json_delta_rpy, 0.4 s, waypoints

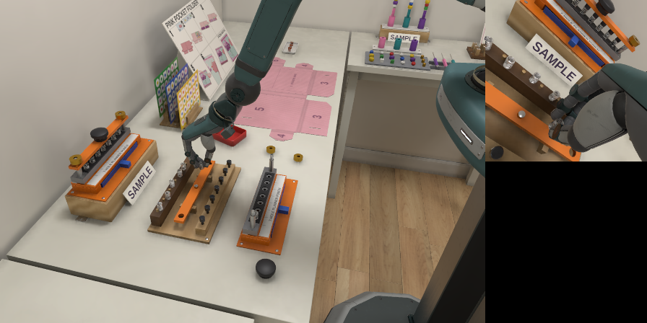R 632 -121 887, -4 1 -100, 97 -23 -5, 3, tips 15 36 124, 24 56 126, 6 53 125. Base. Camera 469 657 1486, 6 -79 -60, -100 -8 0

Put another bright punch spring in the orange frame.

{"arm": {"position": {"x": -91.6, "y": 98.5, "z": -2.7}, "rotation": {"roll": 2.1, "pitch": 7.9, "yaw": 9.0}, "grip": 0.00, "thumb": {"thumb_x": 0.2, "thumb_y": 7.5, "thumb_z": -2.2}, "index": {"index_x": -0.5, "index_y": -3.2, "index_z": -1.8}, "middle": {"middle_x": -0.2, "middle_y": -3.5, "middle_z": -1.7}}}
